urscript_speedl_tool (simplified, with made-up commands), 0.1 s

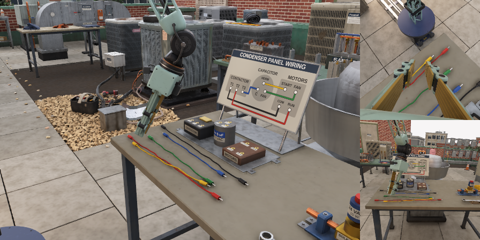R -138 447 1066, -44 90 0, 22 11 97, 32. Base. Camera 535, 0 36 93, 100 1 0

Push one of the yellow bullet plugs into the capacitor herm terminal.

speedl(in_tool([0.044, 0.016, 0.032, -0.45, 0.30, 0.39]), a=5)
rq_move(209)
set_base([0.000, 0.000, 0.00])
